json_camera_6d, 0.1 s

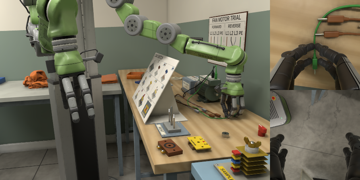R -150 49 599, 13 97 21, 42 14 -90, 126, tips 18 -74 147, 18 74 147, -18 74 147, -18 -74 147. L 425 106 1013, 4 97 24, -30 -22 93, 0, tips 19 5 148, 18 -8 148, -18 -13 146, -18 14 146. Base. Camera 381, -4 -97 -24
{"right": {"position": [-0.150, 0.049, 0.599], "rotation": [0.898, -0.207, 0.387, 0.418, 0.135, -0.898], "gripper": 0.126, "thumb": [0.018, -0.074, 0.147], "index": [0.018, 0.074, 0.147], "middle": [-0.018, 0.074, 0.147], "ring": [-0.018, -0.074, 0.147]}, "left": {"position": [0.425, 0.106, 1.013], "rotation": [-0.953, 0.108, -0.283, -0.301, -0.220, 0.928], "gripper": 0.000, "thumb": [0.019, 0.005, 0.148], "index": [0.018, -0.008, 0.148], "middle": [-0.018, -0.013, 0.146], "ring": [-0.018, 0.014, 0.146]}, "base": [0.000, 0.000, 0.000]}

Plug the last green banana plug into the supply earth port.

{"right": {"position": [-0.150, 0.049, 0.599], "rotation": [0.899, -0.206, 0.388, 0.419, 0.136, -0.898], "gripper": 0.126, "thumb": [0.018, -0.074, 0.147], "index": [0.018, 0.074, 0.147], "middle": [-0.018, 0.074, 0.147], "ring": [-0.018, -0.074, 0.147]}, "left": {"position": [0.425, 0.109, 1.014], "rotation": [-0.953, 0.108, -0.284, -0.302, -0.222, 0.927], "gripper": 0.000, "thumb": [0.019, -0.014, 0.137], "index": [0.018, 0.018, 0.133], "middle": [-0.018, 0.010, 0.135], "ring": [-0.018, -0.009, 0.135]}, "base": [0.000, 0.000, 0.000]}
